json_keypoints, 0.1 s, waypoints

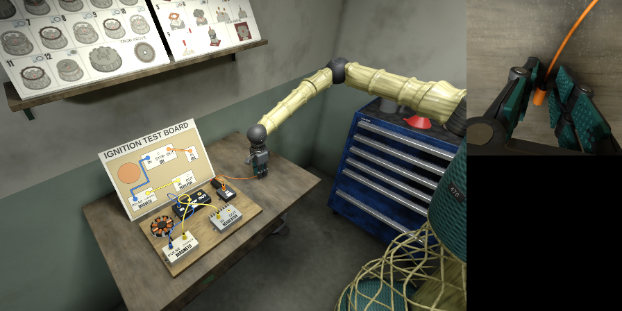R 736 -352 22, -9 -7 -99, 54 -84 1, 24. Camera 734 532 803, 12 -79 -61, -99 -12 -3
{"arm": {"points": [747.2, -342.9, 141.5, 724.0, -333.0, 22.1, 747.7, -370.1, 22.6]}}

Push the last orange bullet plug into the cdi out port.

{"arm": {"points": [746.6, -343.0, 137.2, 723.6, -333.1, 17.8, 747.3, -370.2, 18.2]}}
